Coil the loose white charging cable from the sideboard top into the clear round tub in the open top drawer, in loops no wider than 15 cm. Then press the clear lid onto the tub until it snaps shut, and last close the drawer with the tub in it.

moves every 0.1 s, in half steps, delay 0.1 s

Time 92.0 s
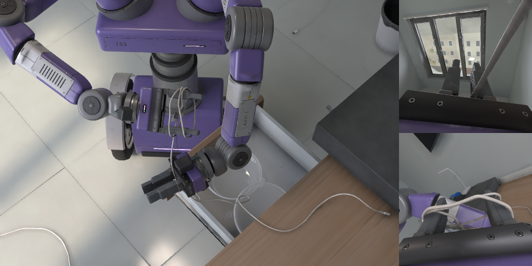C561 R496747402598495483488550414066e383732459 L463789373412500453545473415022e522727443

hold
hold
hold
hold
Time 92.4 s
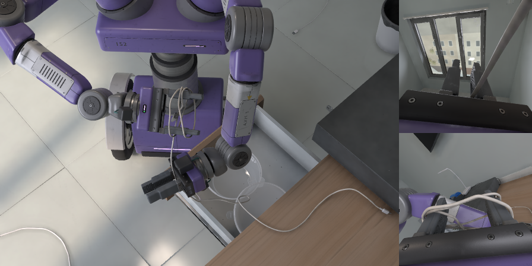C561 R496747402598495483488550414066e383732459 L463789373412500453545473415022e522727443

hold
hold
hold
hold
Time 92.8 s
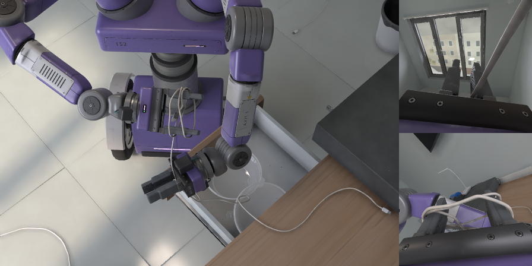C561 R496747402598495483488550414066e383732459 L463789373412500453545473415022e522727443

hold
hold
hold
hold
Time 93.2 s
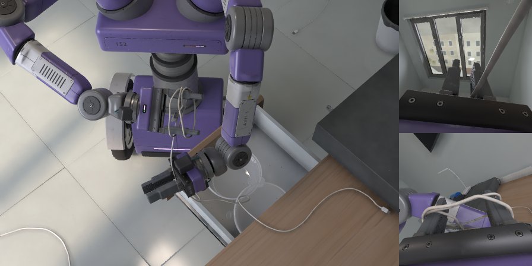C561 R496747402598495483488550414066e383732459 L463789373412500453545473415022e522727443

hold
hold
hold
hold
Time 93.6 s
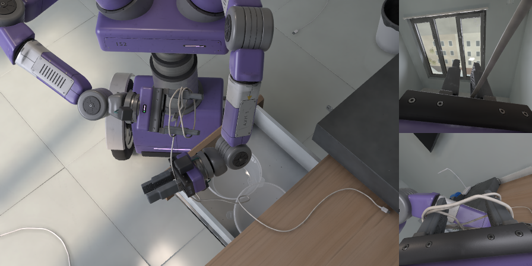C561 R496747402598495483488550414066e383732459 L463789373412500453545473415022e522727443

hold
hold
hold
L500500500498500501485
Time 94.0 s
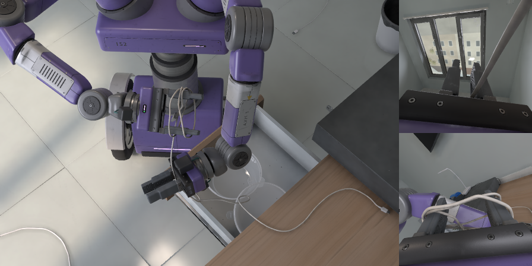C561 R496747402598495483488550414066e383732459 L463789373412500453545473415022e522727443

R499498503500496496500 L503500501
R502496508494494492500 L507494497497502497500
R505502520467492495500 L520472477481508491500
R507510534437492503500 L534446460464516484500
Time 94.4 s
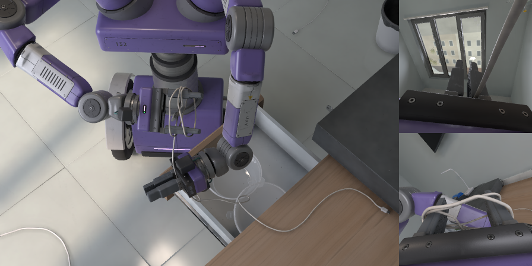C561 R497747403599491486492546412066e383734458 L464788373411500454544470415005e523727444

R506518537422492508500 L547430458455518479500
R506522532418490509500 L550420466453516480500
R504524522421488510500 L548416475452514482500
R503528516422488512500 L542416485454510482500
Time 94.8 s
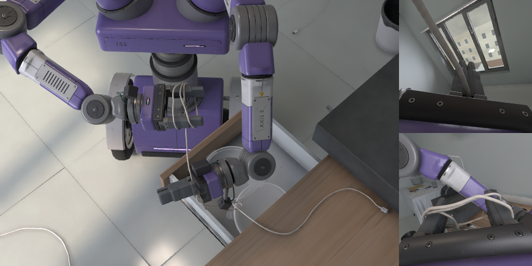C561 R498751410600492500499484401066e383740457 L475770364406500466526435429004e526726444

R501530511421490515500 L531418490458502482500
R501530506421492515500 L520420495460496481500
R497528499422492516500 L513426500464492479500
R496530491423492518500 L513430505468488478500
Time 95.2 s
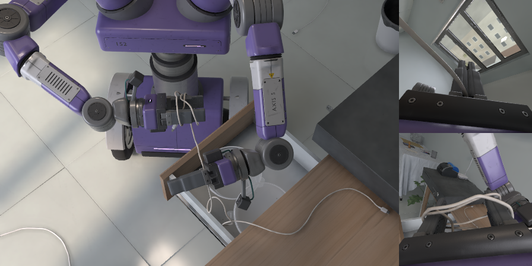C561 R498757412600503508508438422066e384740456 L480755363406503466516416449004e527718447

R494530483423494518500e505494497 L512434508472482478500
R496528478423496518500e504496498 L514440511478476477500
R495524471423498518500e502496499 L519450513486468475500
R493522466423500518500 L525456515491460476500e490410579
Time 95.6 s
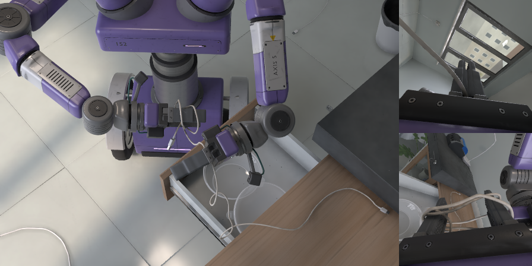C561 R497763408598520505520407469066e386739456 L483742365414512451506406467004e527701457

R490518460422500516500 L530466521495458476500
R489514457422500516500 L530472528500458476500
R490512454423500516500 L533484533504460480500
R492508453423500516500 L533492538506460484500
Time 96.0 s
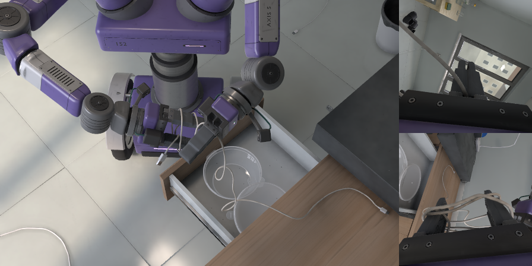C561 R495767399595530490531408525066e385739456 L489735370436523427499405470004e526684475

R490502450423502518500 L535502541508462488500
R490498450423502518500 L535512543508462490500
R489494452423502518500 L534524546510464493500
R489490452423502518500 L532534545509466496500
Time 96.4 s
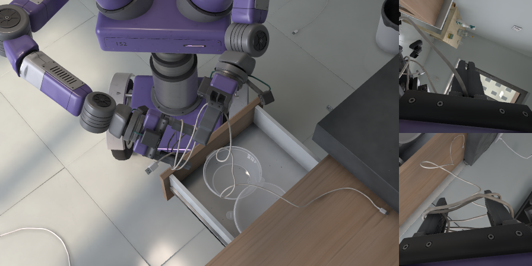C561 R493767389591530472541441569066e385741456 L496736379461532414501406465004e528675490

R491484456422502516500 L529542544509470500500
R490482460422500516500 L526550541509474505500
R492478464423500518500 L523556536508478507500
R494474468422502516500 L517564532508480512500
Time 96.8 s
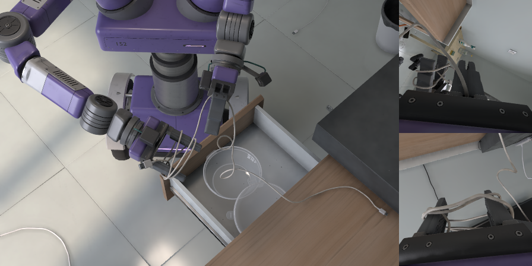C561 R491764380588520457545494589066e385746456 L502746389478538410510409459004e525673496

R495470476421500515500 L505570529507484521500
R496470482423498514500 L492574526507486530500
R499468487423496516500 L479580521509488542500
R503468497425492515500 L466582516508490551500
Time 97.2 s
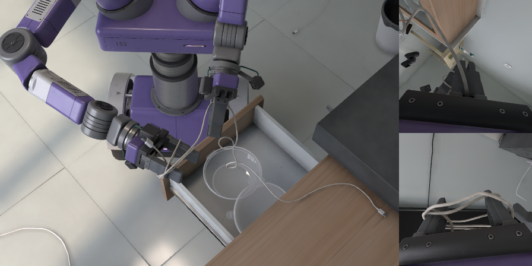C561 R490757375587502451542548577066e386761456 L502761395482539410530415457004e520674490

R503470505441488510500 L451576509506494557500e468546416
R504474514460486503500 L436568501504500562518
R507476525476480500500 L418560494504506571500
R511482533486476502500 L410554487505514577500
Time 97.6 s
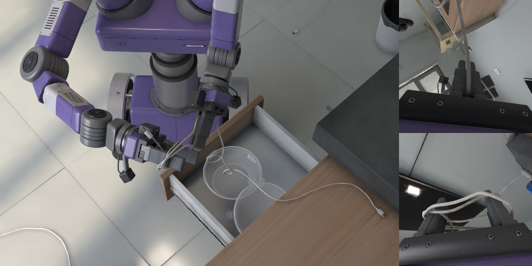C561 R491751377591489460533576556066e394779457 L490776396469532411564438455004e514684473

R510484535493478503500e500490496 L412544481507522576500
R509486538499482503500e489482496 L421534477509530571500
R510490540507484501500 L435524473508538560500
R510494541517486499500 L450518468504542547500
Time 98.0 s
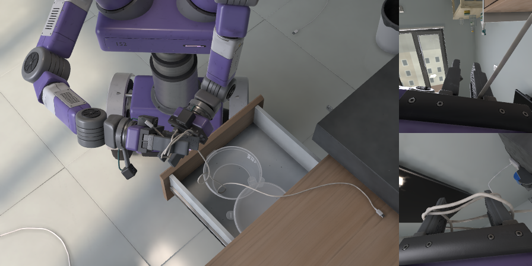C561 R493748384596490475523579557066e396779457 L473785392442513420578480441022e516703454

R508494540525490497500 L462514465499540527500
R508494540535490495500 L468508464493536510500
R508496540549488491500 L474504463488532497500
R508500536560488487500 L483504464484526490500
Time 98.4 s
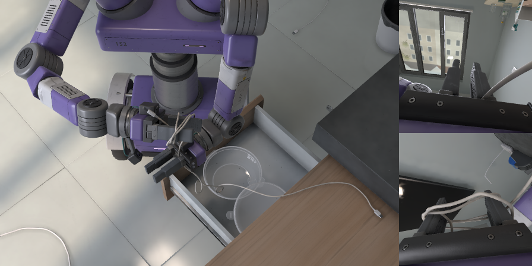C561 R495747393598492481520564575066e391776458 L464788384421499439561492421022e520717447

R505500524577490484500 L490502474487516491500
R502500514592490484500 L495498485493508494500
R502500508600490482500 L498496490496504495500
R503500505600490482500 L500496491497502497500
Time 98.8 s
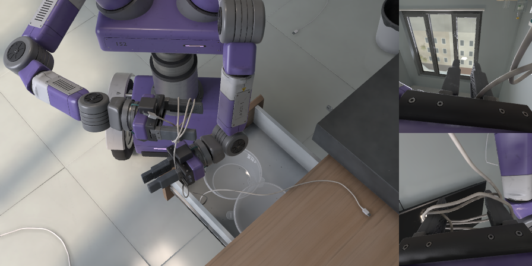C561 R495747398598492483517508598066e386771458 L463788379415500448551482416022e518722445

R501500506600490482500 L501498493497502497500
R501500506600490482500 L502498495497502497500
R500500504600490482500 L500496496495502498500
R502500504600490482500 L499496494
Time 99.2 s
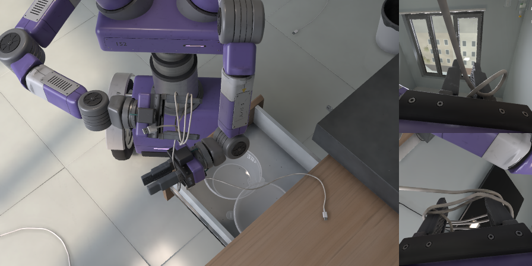C561 R496747399598491484507438578066e383764458 L463787378414500450549479416022e518722445

R502502504598490483500 L500498496497502499500
R501502506598490483500e494476501 L500498496497504497500
R500500504600490482500 L502496495
R502498504600490482500 L500496496497502499500
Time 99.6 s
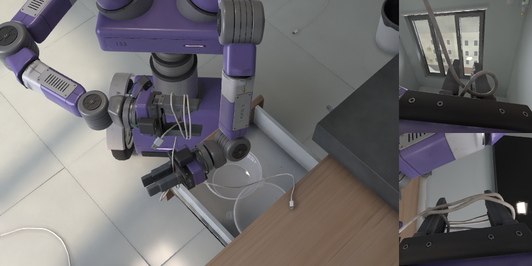C561 R496747400598491485492401507066e382756458 L463787377413500451547476415022e518723444

R502500504601490484500 L501498497497502499500
R502500504601490484500 L501500497
R500500504599490485500 L502500495497500499500
R500498504598490483500 L501502493
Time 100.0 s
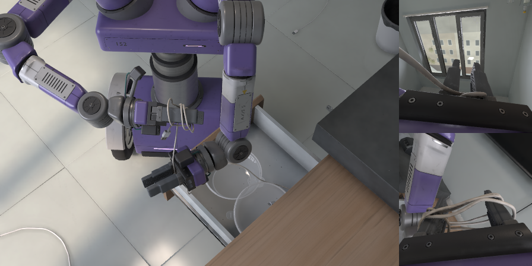C561 R496747400599491485484418445066e381750458 L463786376412500452546474415022e518723444

R503498505600490482500 L501504493499502498500
R503498505601490484500 L501506493499502498500e492508497
R500498504602490486500 L499506494
R500496504601490484500 L499506494
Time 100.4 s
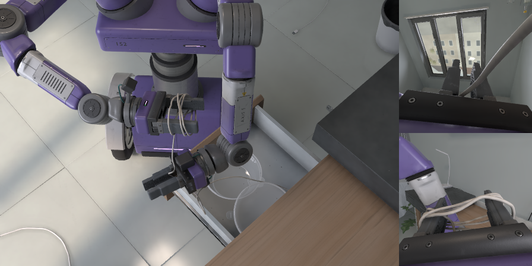C561 R496747401599491486484479404066e382742458 L463787375412500453545473415022e517724444

R502498504601492484500e505468502 L500508496
R501498502593492486500 L500508496
R501498502558494491500 L500504496
R500500500522498496500
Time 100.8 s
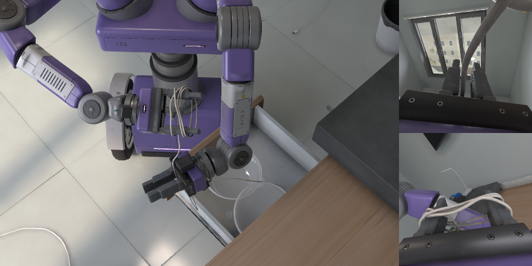C561 R496747402599490486492546412066e383734458 L463789374412500453545473415022e517726443

R500500500 L500500500
hold
hold
hold
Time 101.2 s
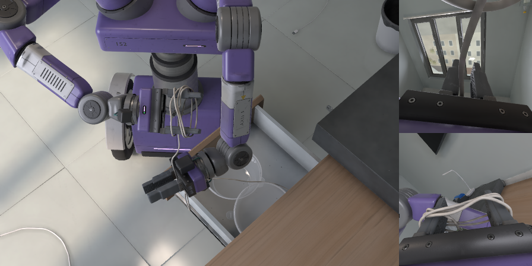C561 R496747402598490486493550414066e384733458 L463789374412500453545473415022e517727443

R500500500498500501500 L500500500498500501485
R502500504493500503500 L501496497495502498500
R504506518465496505500 L516474477482508491500
R506512532436494505500 L533446458466514483500
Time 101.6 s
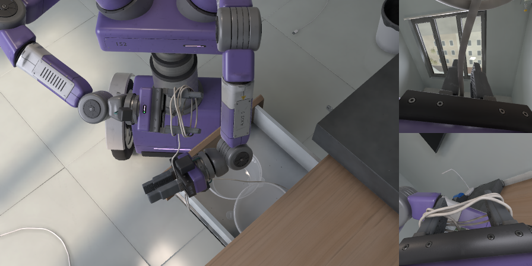C561 R497747404599491488493540409066e384734458 L464786372411500455542467416009e517727443

R505520535422492508500 L546428457455518479500
R506522532420490508500 L550420466451518481500
R505524524421488510500 L549416477452514482500
R503526516422488512500e509516491 L544416486454510482500
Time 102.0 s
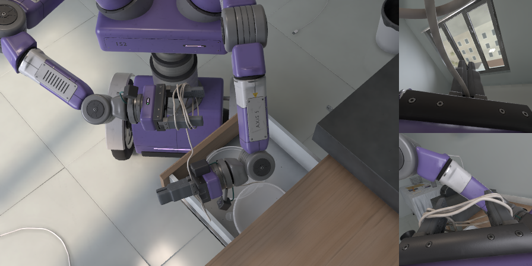C561 R498751410600491498498490400066e383739458 L473772365406500466527438426004e520726443

R500528509421488515500 L532418492458502480500
R498530505421490515500 L519422493460496481500
R497532499422492516500 L512426501465492481500
R498530490423492518500 L511430506468488479500
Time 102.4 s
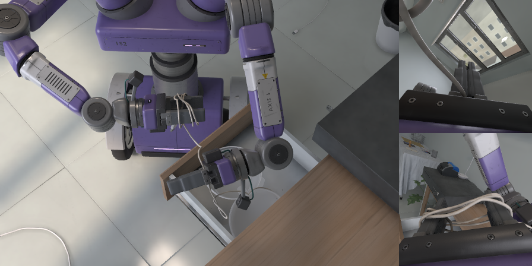C561 R498758412600505508510432428066e385740456 L480753363407504465514414451004e522714448

R496528482423494520500 L514434507472482478500
R494528478423496518500 L515440508477474475500
R494526472423498518500 L519448513486466474500
R491522467422500516500 L524456518493462475500e487412581
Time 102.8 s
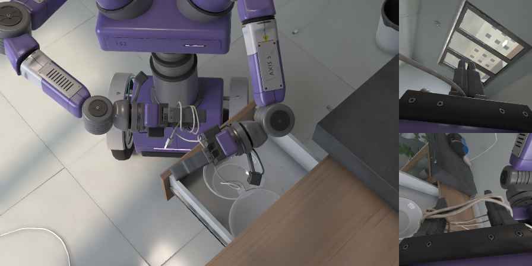C561 R497763408598520505521407470066e386738456 L483742365414512450506406467004e521700456

R490516460422500516500 L528466522496460478500
R491514456423500516500 L530474526499458478500
R492508453422500516500 L533482533502460481500
R491508451423500518500 L536492539506460484500
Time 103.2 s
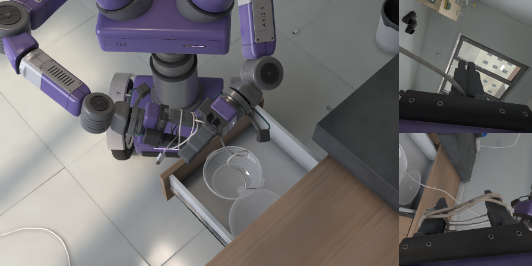C561 R495767399595530490531408525066e386738456 L488735370436523427500405470004e520683474

R488504450423502518500 L535502541508462488500
R490498450422502516500 L534512544508462490500
R489492452422500516500 L534524544510464493500
R490488454423500518500 L532534545511466495500
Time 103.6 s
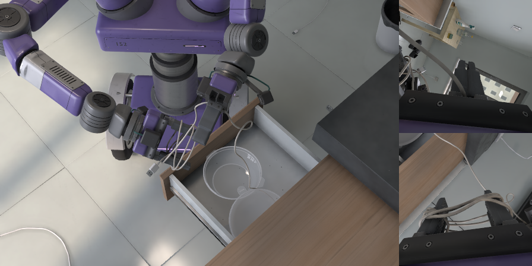C561 R493767389591530472541442570066e385740456 L496736379461532414501406465004e522675490

R491486456423502518500 L529544544511470499500e472486526
R492482460422502516500 L526550541509474505500
R492476464423502516500 L521556536508478507500
R492474468423502516500 L517564532508482512500
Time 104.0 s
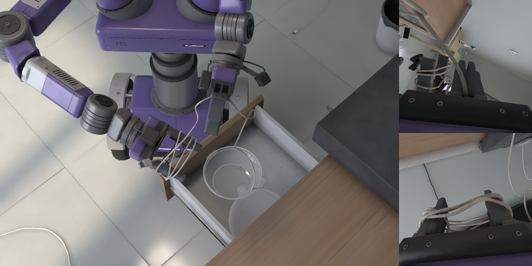C561 R491763379587518455546502589066e385748456 L502747390480539410511410459004e517672496

R495470476422500516500 L505570529507484521500
R498468481422498516500 L492574526505486531500
R499466489422494516500 L479578521506486541500
R500468496425492515500 L466582518508490551500
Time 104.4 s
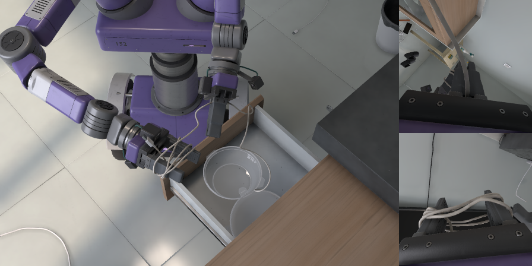C561 R490757375587502450542549576066e386759456 L502761395482539410530415457004e512674490

R503472505442488507500 L450578510507496558500
R505476515460484503500 L436568501504500562518
R507478525475480503500 L420560493505506568500
R508480532486476502500 L408552487507514576500e494582410
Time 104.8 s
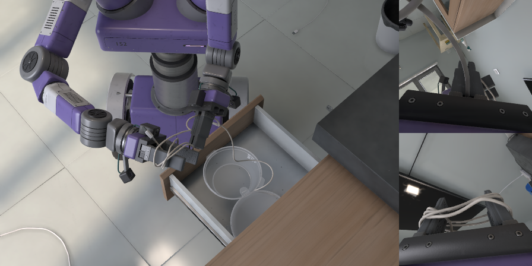C561 R491751377591490461533577555066e394779457 L490776396470532410564438456004e508684473

R510484535495478503500e502492495 L412544481507522576500e505590416
R511488537499482503500e491484495 L421536477507530572500e518592425
R510490541507484501500e485484500 L436526472508538560500e526588437
R510492541517486499500e486488502 L450518468504542547500
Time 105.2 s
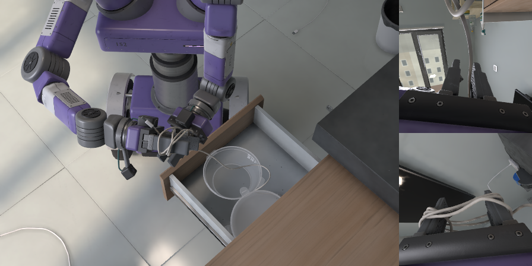C561 R493748384596490475523579556066e395779456 L472785392442512419578480441022e509702455

R508494540527490496500e481492507 L462512465499540527500
R508498540535490495500e479492507 L468510464493538510500
R508496540547490492500 L474504463487532495500
R508500536560488487500 L481502465484526490500
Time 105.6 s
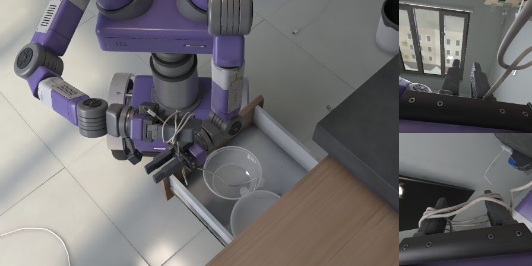C561 R495747393598492481520564574066e391776458 L464788384421500439561491421022e512717446

R505500524577490484500 L490500474487516491500
R502500514592490484500 L497500484493508494500
R502500508600490482500 L500498491496504495500
R501500506600490482500 L499498494497502497500
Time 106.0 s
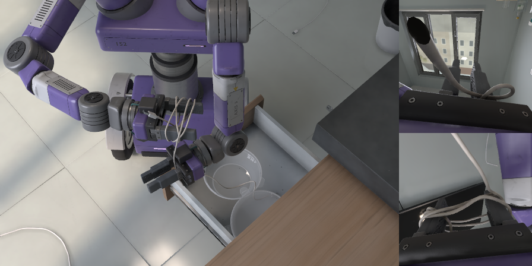C561 R495747398598492483517509598066e386771458 L462788379415500448551482416022e511722445

R501500506600490482500 L499496494497502497500
R501498506600490482500 L499496494497502497500
R503498505600490482500 L499496494497504499500
R503500505600490482500 L499498494497504499500
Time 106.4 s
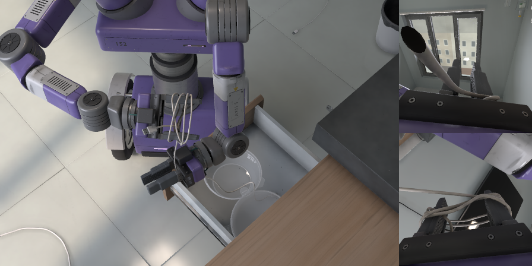C561 R495747399598492484507439579065e383764458 L463787378414500449549479416022e511722445

R503500505600490482500 L499500494497502499500
R503496507600490482500 L500500496497502499500
R504494509601490484500 L500502496497502499500
R505494511603490483500 L501502493497502499500
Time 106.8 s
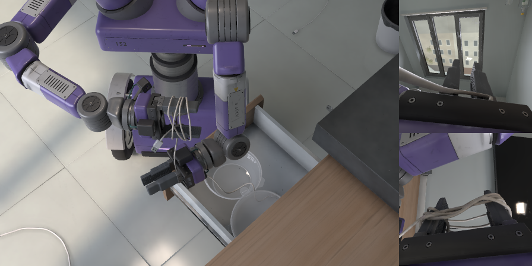C561 R495748399598491485494402518064e382757458 L463786377413500451548476415022e511722445

R504494509603490483500 L501502493497502499500
R502498504601490484500 L500500496
R502500504601490484500e500472500 L500500496497502499500
R502500504601492484500 L501502493
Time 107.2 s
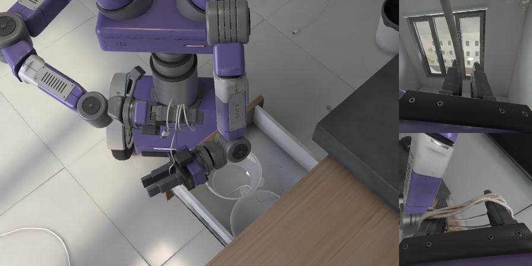C561 R496747400599491486485417446065e381749458 L463786376412500452547474415022e511723444

R502498504601492484500 L501504493
R503498505601490484500 L502506495498500501500
R500498504601490484500 L499506494
R500498504601490484500 L499506494
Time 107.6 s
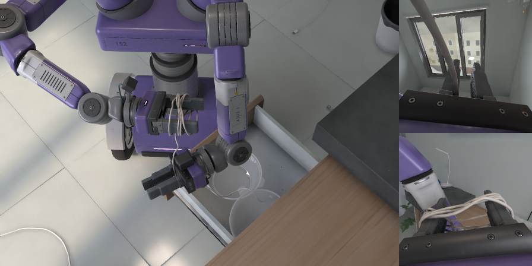C561 R496747401599491486485478404065e382742458 L463787375412500452546473415022e511724444

R500496504601492484500 L499506494499502498500
R502498504593492486500 L500506496
R501498502558494491500 L501504497
R500500500522498496500
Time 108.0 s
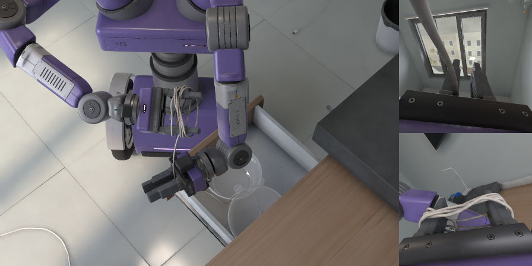C561 R496747402599491486492545411065e384733458 L463788374412500453545472415022e511726443

hold
hold
hold
hold
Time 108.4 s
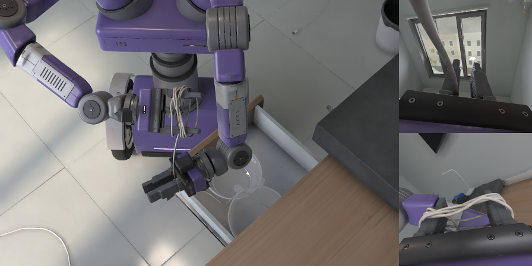C561 R496747402599491486493549413065e384733458 L463789374412500453545472415022e511726443

hold
hold
hold
hold
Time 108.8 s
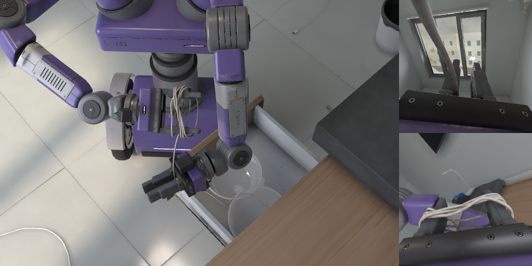C561 R496747402599491486493549413065e384733458 L463789374412500453545472415022e511726443

L500500500500500500485
L499502498
R501500502494500501500 L502496495497500499500
R503506516467498504500 L518474476483506492500
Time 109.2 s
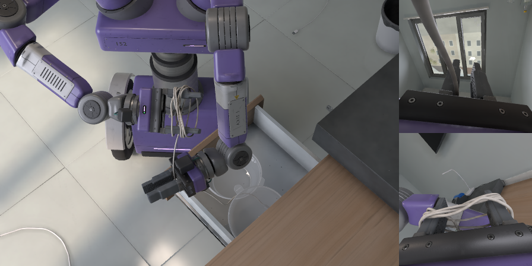C561 R496747402599491486492549413065e384733458 L463789373412500453545472415022e511727443

R506512532437494507500 L536446459466514483500
R508518536422492508500e494540496 L548428456455518479500
R505522531420490508500 L550420466451518481500
R502526523421488510500 L547418478452514482500
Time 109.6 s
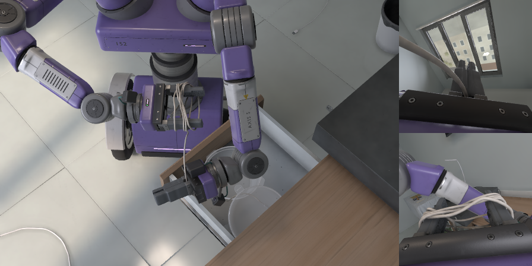C561 R498750408599490495495505400065e383738458 L471777366407500462532446422004e514727443

R501526517422488512500 L542418487454510482500
R502528510423488514500 L531418490458502482500
R500530504422490516500 L521420493462496480500
R498530496422492516500 L513426500464492479500
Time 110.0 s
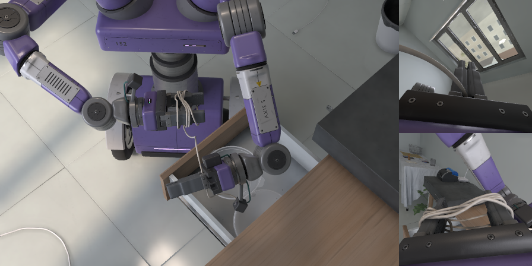C561 R498755411600500507506449414066e384740456 L479759363406502467519420442004e518722445

R497528493428494516500 L511434504468490479500
R497518495454496510500 L506458504482492489500
R499506498 L503486501494496496500
hold
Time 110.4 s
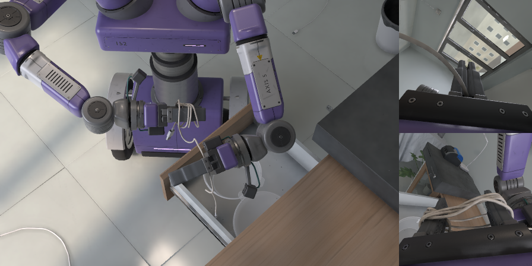C561 R497760411599512508514419443066e386739456 L481748364408507461511410459004e517709450

hold
hold
hold
L500500500
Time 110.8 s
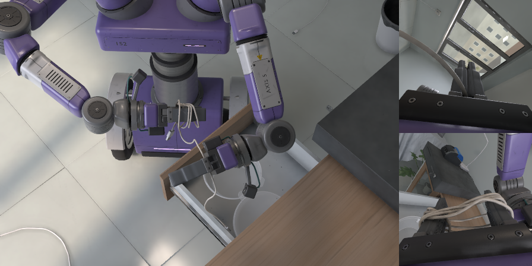C561 R497760411599512508514419443066e386738456 L481748364408507460511410459004e517709450

hold
hold
hold
hold
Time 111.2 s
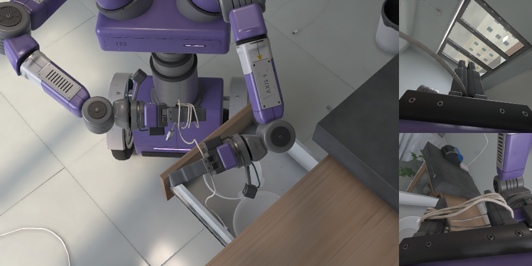C561 R497760410599512508514419443066e386738456 L481748364408507460511410459004e517709450

hold
hold
hold
R498512490468498508500 L506476504490490489500e486464522
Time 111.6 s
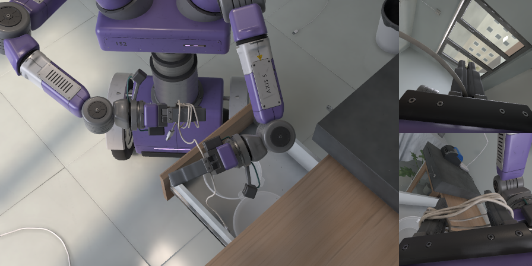C561 R497760410599512508514419443066e386738456 L481748364408507460511410459004e517709450

R495524480437498516500 L512452508484478479500
R494524472423498518500 L517442514484468474500
R494520468423498518500 L524454518491462476500
R492518460422500516500 L530466521497460475500
